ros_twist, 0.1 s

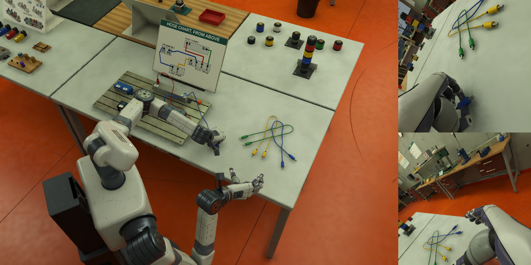R 519 -82 235, 58 72 -38, 76 -65 -6, 96, tips 15 -12 123, 21 106 124, 4 106 125, -13 107 122, -28 104 102. L 554 249 3, -4 23 -97, -98 -18 0, 1, tips 17 -35 105, 18 -57 108, 6 -45 62, -10 -43 56, -22 -41 51. Base. Camera 91 -665 1400, 24 57 -78, 90 -42 -4

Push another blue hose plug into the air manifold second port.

right_twist: {linear: {x: 0.000, y: 0.000, z: 0.000}, angular: {x: 0.00, y: 0.00, z: 0.00}}
right_gripper: {position: 0.096}
right_thumb: {thumb_x: 0.000, thumb_y: 0.000, thumb_z: 0.000}
right_index: {index_x: 0.000, index_y: 0.000, index_z: 0.000}
right_middle: {middle_x: 0.000, middle_y: 0.000, middle_z: 0.000}
right_ring: {ring_x: 0.000, ring_y: 0.000, ring_z: 0.000}
right_little: {little_x: 0.000, little_y: 0.000, little_z: 0.000}
left_twist: {linear: {x: -0.005, y: 0.000, z: -0.008}, angular: {x: 0.00, y: 0.00, z: 0.00}}
left_gripper: {position: 0.000}
left_thumb: {thumb_x: 0.000, thumb_y: 0.000, thumb_z: 0.000}
left_index: {index_x: 0.000, index_y: 0.000, index_z: 0.000}
left_middle: {middle_x: 0.000, middle_y: 0.000, middle_z: 0.000}
left_ring: {ring_x: 0.000, ring_y: 0.000, ring_z: 0.000}
left_little: {little_x: 0.000, little_y: 0.000, little_z: 0.000}
cmd_vel: {linear: {x: 0.000, y: 0.000}, angular: {z: 0.00}}
